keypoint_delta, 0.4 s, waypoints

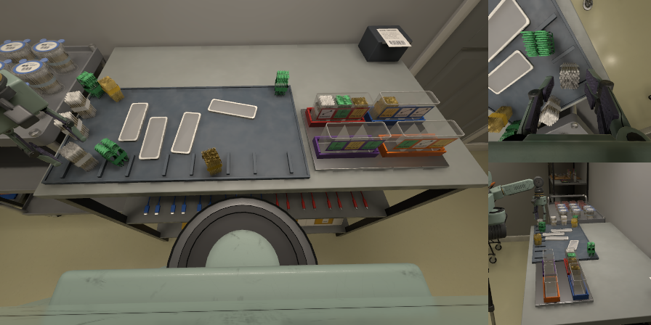R -392 339 240, 0 100 0, -54 0 -84, 55. Base. Head -1 60. Camera 432, 0 87 50, 100 0 0

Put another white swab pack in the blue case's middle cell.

R500506500 B500500500 E499499
